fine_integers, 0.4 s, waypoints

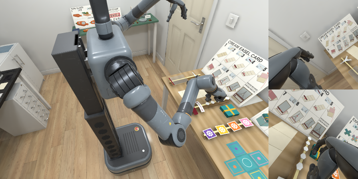R 612 -165 84, 3 -2 -100, 99 -15 3, 14, tips 17 25 107, 26 67 109, 6 44 75, -13 41 67. L 535 286 446, 0 0 -100, -100 0 0, 96, tips 17 13 122, 29 -106 123, 6 -107 125, -18 -107 121. Base. Camera 38 -568 778, 13 68 -72, 96 -26 -8
61176,-16536,8395,23539,20261,159,1392,1737,2526,10718,2580,6717,10920,560,4419,7518,-1313,4063,6700,53527,28575,44630,22210,-22211,-3,9600,1684,1263,12196,2906,-10598,12349,560,-10690,12459,-1799,-10703,12099,0,0,0

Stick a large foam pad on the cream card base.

60823,-16513,8126,24184,19954,20,1391,1660,2532,10759,2575,6638,10946,560,4420,7527,-1315,4062,6707,53536,28578,44648,22212,-22212,-1,9600,1684,1263,12196,2906,-10598,12349,560,-10690,12459,-1799,-10703,12099,1,0,0
